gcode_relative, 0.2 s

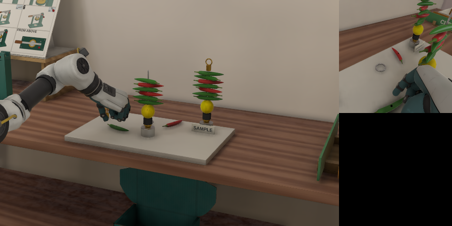R 536 -333 875, 42 21 -88, 45 -89 0, 20, tips 15 22 124, 15 71 125, 7 43 74, -10 40 66, -22 39 60. Base. Camera -836 -1057 1380, 88 36 -30, 38 -92 2

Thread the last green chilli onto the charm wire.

G91 G1 X0.8 Y-1.3 Z-4.1 A0.0 B0.0 C0.0 S20.5
